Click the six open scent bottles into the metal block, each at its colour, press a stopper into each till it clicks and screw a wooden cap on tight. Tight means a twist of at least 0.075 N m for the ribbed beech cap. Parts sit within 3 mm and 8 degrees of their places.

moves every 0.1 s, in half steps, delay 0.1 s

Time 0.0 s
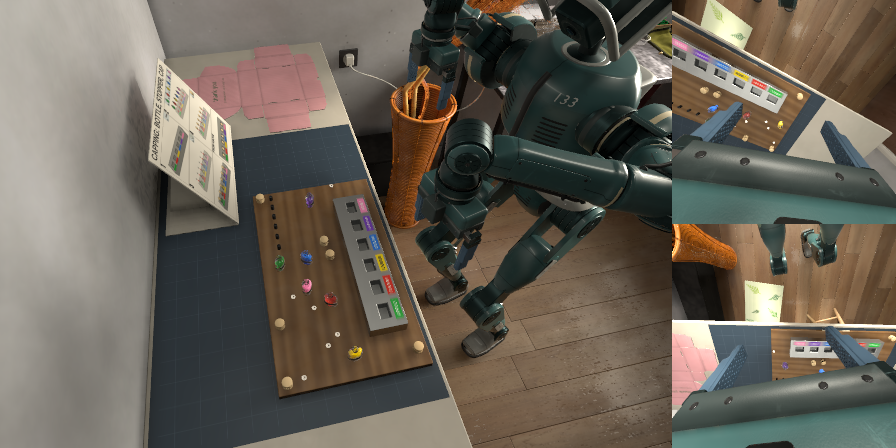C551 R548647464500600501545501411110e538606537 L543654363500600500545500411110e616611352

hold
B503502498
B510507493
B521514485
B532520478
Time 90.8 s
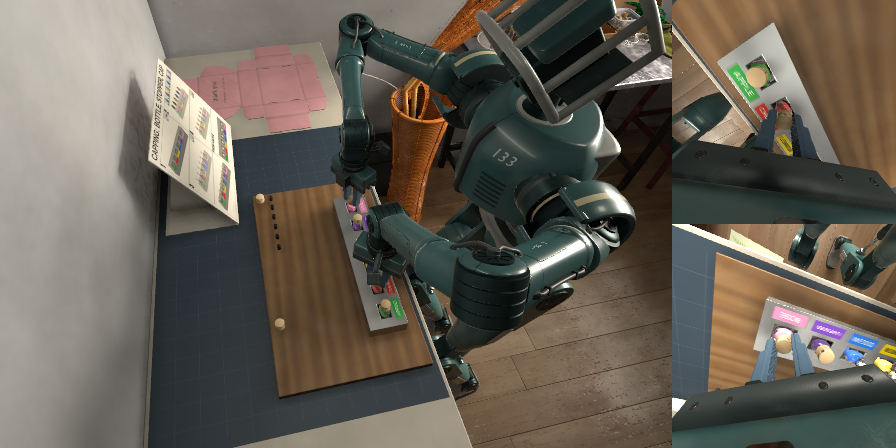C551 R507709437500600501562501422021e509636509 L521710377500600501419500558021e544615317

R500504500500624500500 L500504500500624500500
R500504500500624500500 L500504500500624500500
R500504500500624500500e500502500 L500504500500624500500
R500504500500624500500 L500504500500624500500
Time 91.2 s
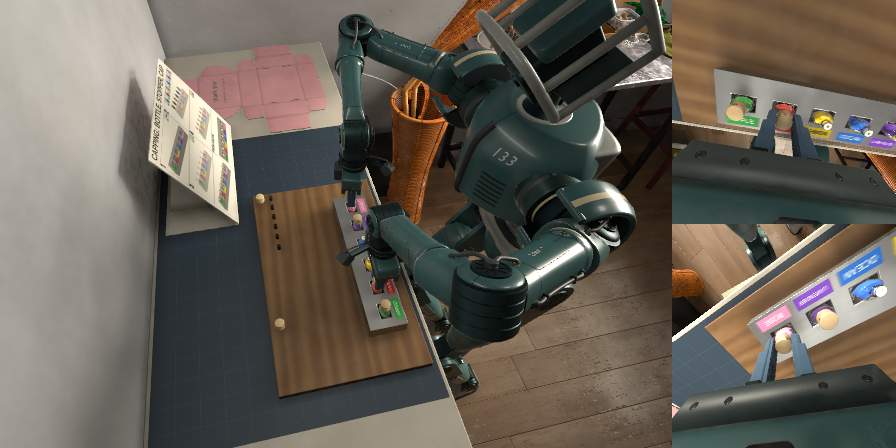C551 R507710437500600501490501400021e509636509 L521710377501600501482499598021e544618315

R500504500500624500500 L500504500500624500500e499510496
R500504500500624500500 L498504500500624500500
R500504500500624500500 L498504500500624500500
R500504500500624500500e500500500 L500504500500624500500
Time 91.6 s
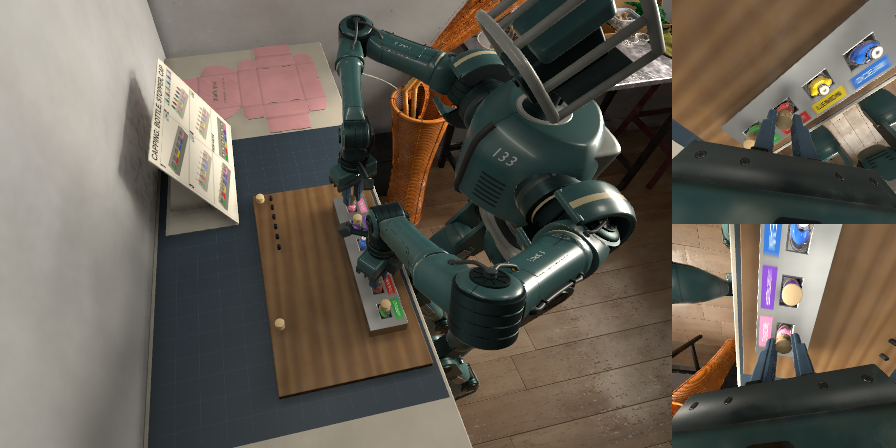C551 R507710437500600501417500444021e509637510 L521710377501600501564499577021e544620313

R500504500500624500500 L500504500500624500500
R500504500500624500500 L500504500500624500500e498508498
R500504500500624500500 L500504500500624500500
R500504500500624500500 L500504500500624500500
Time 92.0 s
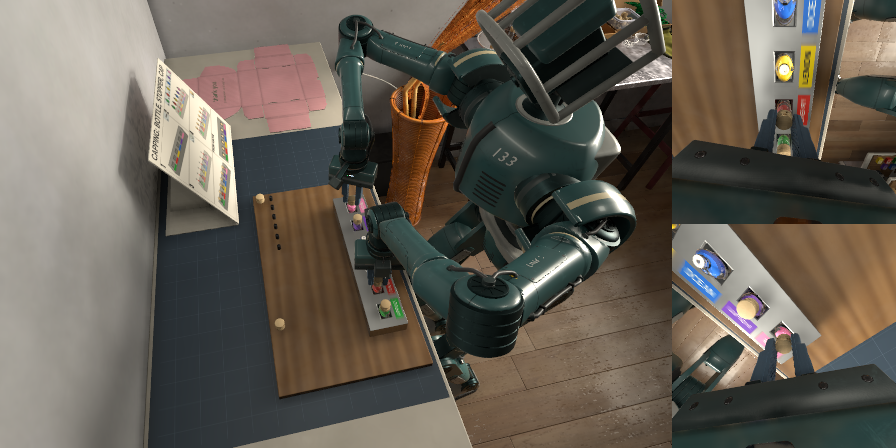C551 R507710437500600501408499539021e509637510 L521710377501600500599499488021e544623312

R500504500500624500500e500500498 L500504500500624500500e498510498
R500504500500626500500 L500504500500624500500
R500504500500626500500 L500504500500626500500
R500504500500624500500e500502500 L500504500500624500500e501508496
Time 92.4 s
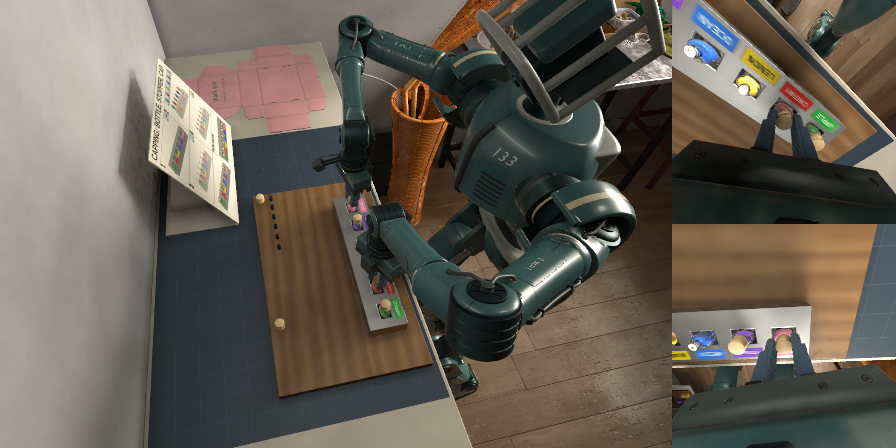C551 R507710437499600501472499596021e509637510 L521710377501600500554500416021e544624311

R500504500500624500500 L500504500500624498500
R500504500500624500500 L500504500500624498500
R500504500500624500500e500502500 L500504500502624500500e501506496
R500504500500624500500 L500504500502624500500
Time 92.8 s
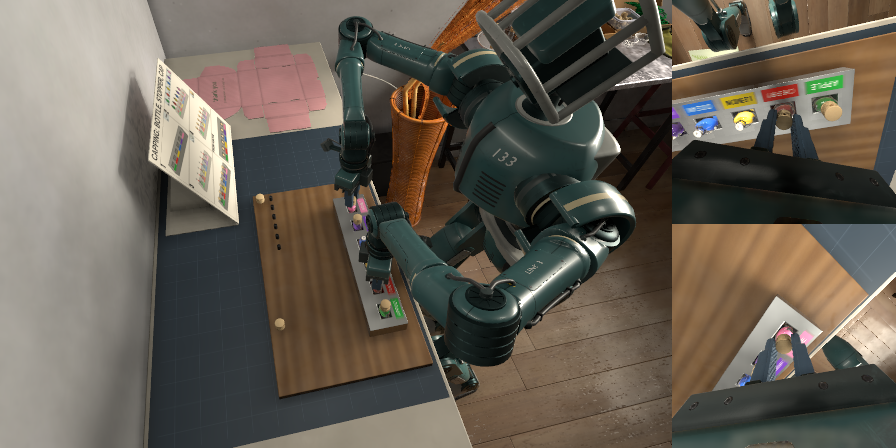C551 R507710437499600501556500583021e509638510 L521710377501600500470500405021e544627311

R500504500500616500500 L500504500500616500500
R500504500500574500500 L500504500500574500500
R500502500500530500500 L500504500500530500500
hold
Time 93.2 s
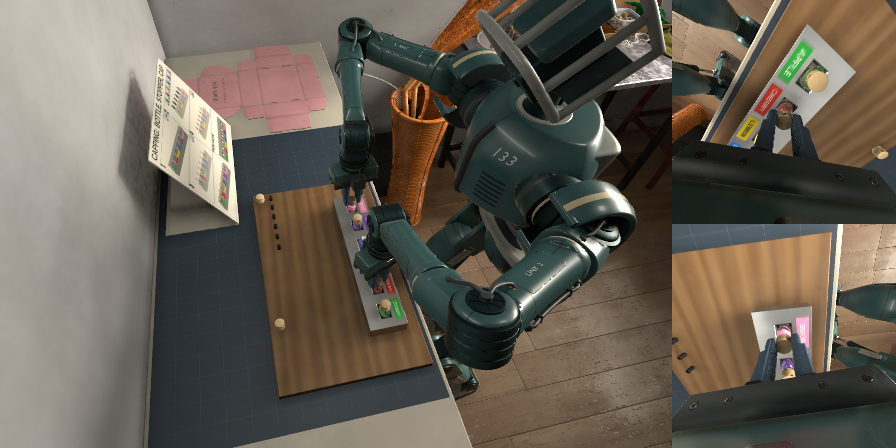C551 R507710437499600501595500532021e509639510 L521710377500600501418501443021e544627310

L500502500500502498500
hold
hold
R500502500500500500510 L500502500500500500510
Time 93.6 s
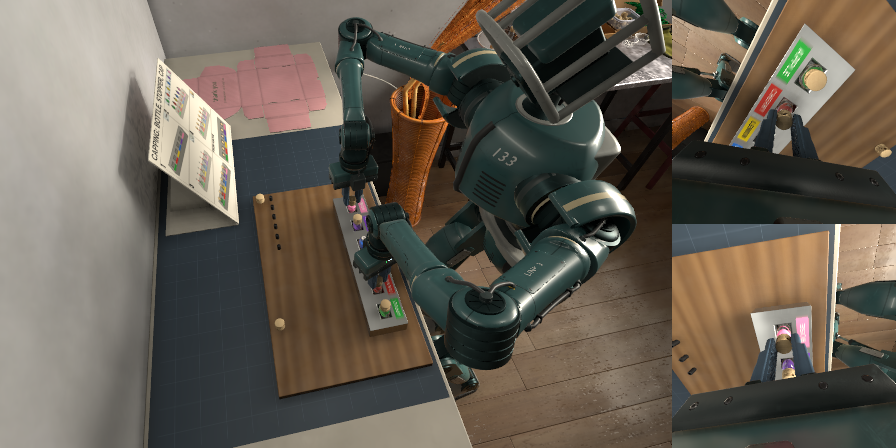C551 R507710437499600501595500531021e509639510 L521710377501600500417501444021e544628310

R500502500500500500509 L500502500500500500509
L500502500
hold
R500500500500492500500 L500500500500492500500
